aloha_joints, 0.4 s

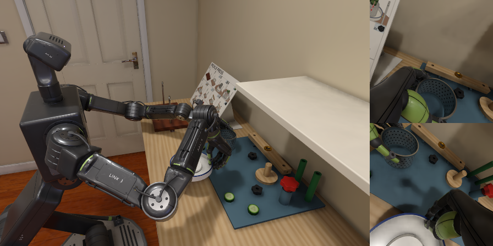R joints 65 49 -43 99 61 -105 46, 504 -297 90, -29 8 -96, 93 -20 -30, 0, tips 15 41 123, 21 53 125, 2 51 124, -12 46 121, -27 50 109. L joints 64 -1 -59 67 21 -50 102, 659 -155 80, 26 -77 -58, -95 -32 1, 86, tips 15 3 124, 21 -97 125, 4 -98 125, -13 -94 122, -28 -93 108. Torso joints 351. Base. Camera 138 -841 637, 37 79 -50, 90 -43 -1
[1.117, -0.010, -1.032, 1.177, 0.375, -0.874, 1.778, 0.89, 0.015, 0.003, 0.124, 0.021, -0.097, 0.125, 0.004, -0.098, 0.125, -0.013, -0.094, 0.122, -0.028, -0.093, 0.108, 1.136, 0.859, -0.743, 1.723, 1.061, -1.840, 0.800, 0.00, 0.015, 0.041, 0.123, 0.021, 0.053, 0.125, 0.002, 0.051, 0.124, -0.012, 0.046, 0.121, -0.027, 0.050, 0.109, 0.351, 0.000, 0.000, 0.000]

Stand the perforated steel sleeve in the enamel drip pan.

[1.209, 0.090, -0.970, 1.303, 0.503, -1.007, 1.729, 0.74, 0.016, -0.022, 0.125, 0.021, -0.084, 0.126, 0.004, -0.092, 0.125, -0.013, -0.090, 0.122, -0.028, -0.093, 0.108, 1.139, 0.857, -0.743, 1.719, 1.064, -1.845, 0.799, 0.00, 0.019, 0.081, 0.097, 0.019, 0.026, 0.110, 0.005, 0.039, 0.117, -0.012, 0.045, 0.120, -0.027, 0.050, 0.109, 0.351, 0.000, 0.000, 0.000]
